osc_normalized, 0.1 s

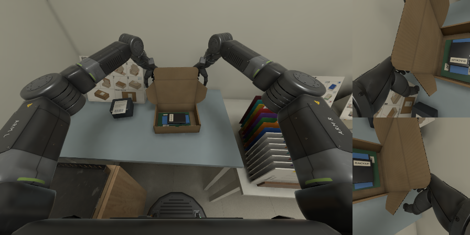R 658 -131 213, -1 -22 -97, 66 73 -18, 52, tips 15 14 124, 21 80 126, 4 82 125, -12 80 122, -27 83 109. L 646 137 212, -4 21 -98, -73 66 18, 51, tips 15 -15 124, 21 -81 125, 4 -80 125, -13 -80 122, -27 -83 109. Base. Head 0 49. Camera 75 0 584, 65 0 -76, 0 -100 0

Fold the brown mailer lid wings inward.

[-0.024, 0.018, 0.000, 0.083, 0.086, -0.164, -0.08, 0.000, 0.000, 0.000, 0.000, 0.000, 0.000, 0.000, 0.000, 0.000, 0.000, 0.000, 0.000, 0.000, 0.000, 0.000, -0.023, -0.024, -0.003, -0.093, 0.069, 0.166, 0.21, -0.006, 0.024, 0.006, 0.000, -0.009, 0.005, 0.000, 0.000, 0.000, 0.000, 0.000, 0.000, 0.000, 0.000, 0.000, 0.000, 0.000, 0.000, 0.000, 0.000]
